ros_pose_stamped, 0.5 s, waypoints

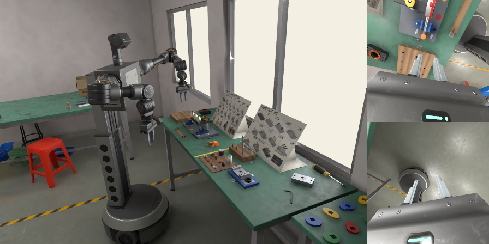R 364 -432 217, 0 0 -100, -17 -98 0, 41. L 414 361 217, 0 0 -100, -83 -56 0, 28. Base. Camera 802 -1638 810, -19 91 -36, 98 17 -7
right_pose: {position: {x: 0.3641, y: -0.4324, z: 0.2175}, orientation: {x: -0.996, y: 0.087, z: 0.001, w: 0.001}}
right_gripper: {position: 0.0409}
left_pose: {position: {x: 0.4143, y: 0.3608, z: 0.2168}, orientation: {x: 0.883, y: -0.469, z: 0.001, w: 0.001}}
left_gripper: {position: 0.0276}
base: {forward: 0.0000, left: 0.0000, turn_left: 0.000}

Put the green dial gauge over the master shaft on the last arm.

right_pose: {position: {x: 0.3639, y: -0.4326, z: 0.2175}, orientation: {x: -0.996, y: 0.088, z: 0.001, w: 0.000}}
left_pose: {position: {x: 0.3616, y: 0.4306, z: 0.2168}, orientation: {x: 0.888, y: -0.459, z: 0.001, w: 0.002}}
